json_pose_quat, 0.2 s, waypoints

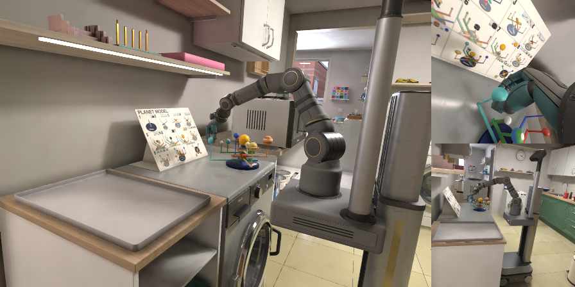R 584 -170 130, 0 0 -100, 87 -49 0, 28, tips 11 19 104, 18 61 106, 3 60 106. Base. Camera -14 936 348, 45 -87 -18, -88 -47 5
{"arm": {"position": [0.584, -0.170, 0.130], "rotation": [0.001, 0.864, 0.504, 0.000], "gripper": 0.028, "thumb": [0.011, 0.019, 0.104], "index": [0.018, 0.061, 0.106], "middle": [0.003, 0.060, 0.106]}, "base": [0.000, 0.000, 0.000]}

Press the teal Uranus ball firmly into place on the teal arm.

{"arm": {"position": [0.586, -0.171, 0.130], "rotation": [0.000, 0.864, 0.503, 0.000], "gripper": 0.031, "thumb": [0.011, 0.017, 0.104], "index": [0.018, 0.062, 0.106], "middle": [0.003, 0.062, 0.106]}}
